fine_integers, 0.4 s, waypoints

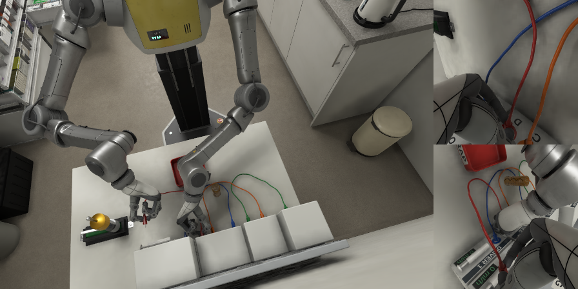R 698 -220 1067, 73 -30 -62, 2 91 -42, 1, tips 18 38 122, 19 61 124, 7 48 69, -11 46 61. L 762 -71 928, 81 29 -51, -1 88 48, 2, tips 17 -37 123, 19 -61 125, 7 -48 69, -11 -46 61. Base. Camera 870 1 1811, -44 7 -90, 25 97 -5
69771,-22012,106655,-1931,22791,-5143,103,1757,3761,12181,1886,6127,12409,723,4842,6873,-1078,4603,6089,76242,-7078,92757,2744,21418,5549,172,1731,-3685,12330,1872,-6105,12519,675,-4850,6894,-1081,-4585,6084,0,0,0

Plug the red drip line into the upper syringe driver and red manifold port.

69783,-22010,106646,-1903,22762,-5096,79,1862,4284,12064,1976,5561,12149,719,4871,6868,-1079,4656,6028,75743,-7051,92894,2720,21513,5654,489,1721,-3413,12309,1862,-6291,12531,672,-4851,6909,-1084,-4584,6171,44,4,-5
